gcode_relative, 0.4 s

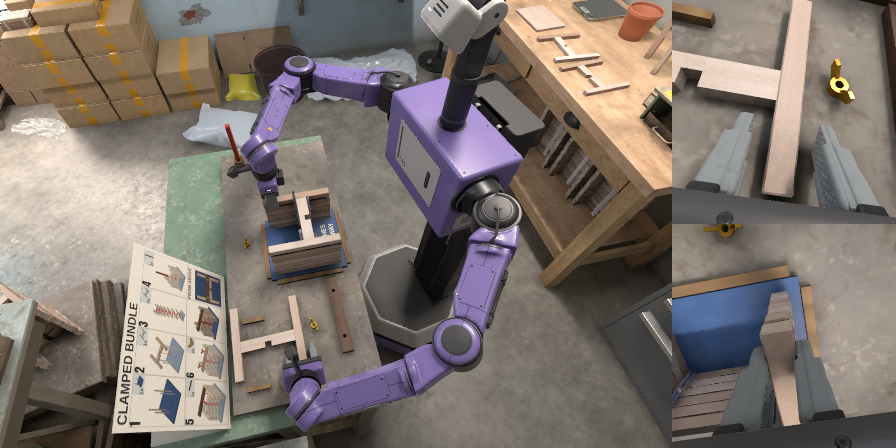R 503 -150 160, 0 0 -100, -17 -98 0, 21. L 569 266 39, -11 -73 -67, -99 15 0, 49. Base. Camera 567 557 1042, -19 -52 -83, -93 38 -2

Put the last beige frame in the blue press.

T1 G91 G1 X-0.6 Y-0.1 Z-4.5 A-0.1 B0.0 C-0.5 S42.5
T2 G91 G1 X0.1 Y0.2 Z0.7 A0.0 B0.0 C0.0 S0.1
